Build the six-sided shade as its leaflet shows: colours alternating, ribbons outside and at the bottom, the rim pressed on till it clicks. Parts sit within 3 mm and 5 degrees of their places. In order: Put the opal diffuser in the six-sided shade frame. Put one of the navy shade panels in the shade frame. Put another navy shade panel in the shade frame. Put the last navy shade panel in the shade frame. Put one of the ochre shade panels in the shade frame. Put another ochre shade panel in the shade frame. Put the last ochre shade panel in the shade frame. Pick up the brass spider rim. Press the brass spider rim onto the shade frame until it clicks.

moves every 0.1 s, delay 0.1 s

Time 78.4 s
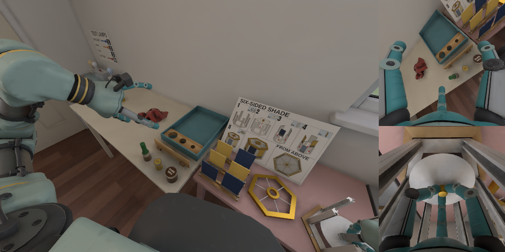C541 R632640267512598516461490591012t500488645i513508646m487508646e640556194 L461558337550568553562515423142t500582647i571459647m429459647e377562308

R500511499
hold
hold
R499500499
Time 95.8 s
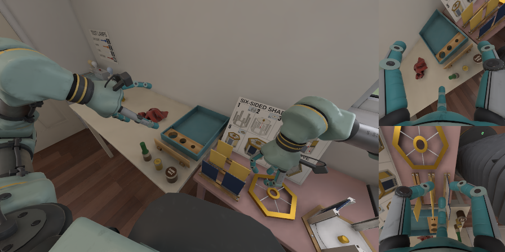C541 R558607304497600495414495449036t500474646i522513646m478513646e621559274 L461563335550568553562515423142t500582647i571459647m429459647e377567306

R451510512501464503500
R462519509501472502500t500505500i497498500m504497500
R476526504500482502500
R487527501i497498500m503498500
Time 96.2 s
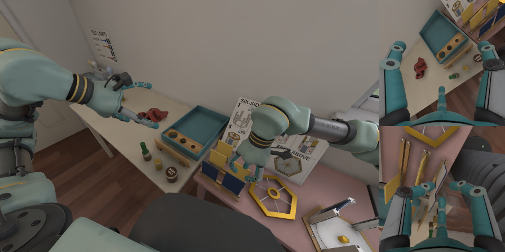C541 R546611307496600494435493424032t500476646i521512646m480512647e613559282 L461563335550568553562515423142t500582647i571459647m429459647e378567306

R495522499t500504499i496497499m505497498
R498516498t500510496i488493495m513493494
Rt500503499i497498499m504498499
R500504498t500497502i503502502m496502502
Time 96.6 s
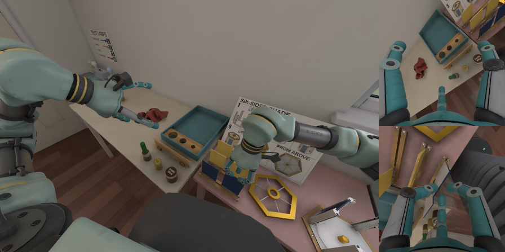C541 R543618307496600494439492421012t500485644i512507644m489506643e610564284 L461563335550568553562515423142t500582647i571459647m429459647e377567306

hold
Rm495503502
hold
Rt500499500
hold
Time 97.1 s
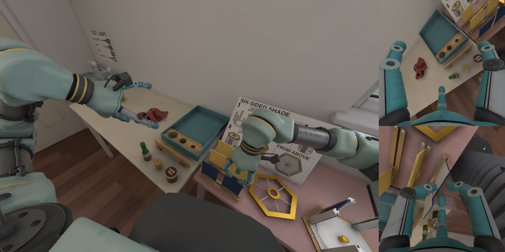C541 R543618307496600494439493421026t500479647i518511647m482510646e611565284 L461563335550568553562515423142t500582647i571459647m429459647e377567306

hold
hold
R502499499
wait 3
R500500498t500501500i499499500
R499504497501500499500m501500500
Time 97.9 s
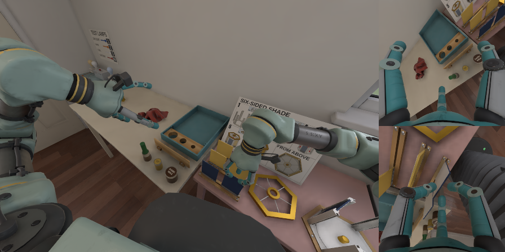C541 R544618307496600494439493421026t500479647i518511647m482510646e611565284 L461563335550568553562515423142t500582647i571459647m429459647e377567306

R499510495502500498500i499500500m501500500
R499515496t500504498i495497498m505497498
R500517496t500504500i497498500m502498500
R500515498501500500500t500505500i496498500m503498500
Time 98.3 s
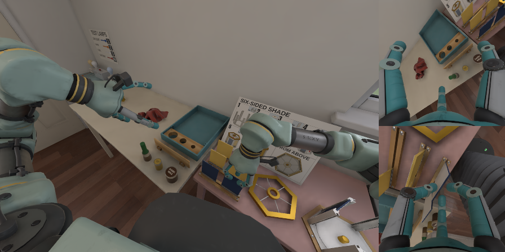C541 R543622307497600495439495421020t500482646i515509646m485509646e610566284 L461563335550568553562515423142t500582647i571459647m429459647e378567306

R500512498i497498501m502499501
Rt500505500i496498500m503498500
Rt500505500i496498500m504498500
Rt500505500i495497500m504498500
